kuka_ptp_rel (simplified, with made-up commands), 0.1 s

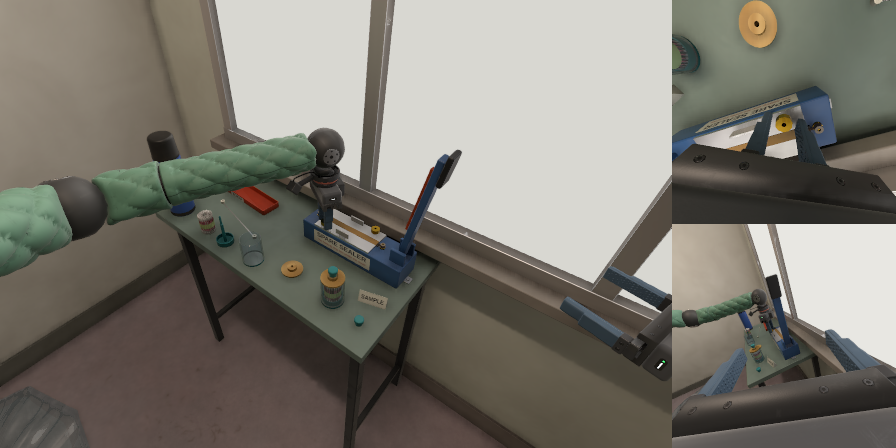R joints -1 27 22 119 -81 67 -47, 655 -392 992, 59 80 -7, 80 -59 -5, 110. L joints 60 28 -67 82 63 -93 -2, 872 121 799, 0 0 -100, 76 65 0, 33. Torso joints 681. Camera 198 -157 1408, 71 26 -65, 36 -93 1

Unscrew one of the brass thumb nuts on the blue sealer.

L: PTP_REL {A1 0.72, A2 0.32, A3 -1.24, A4 0.19, A5 0.58, A6 0.72, A7 -11.47}
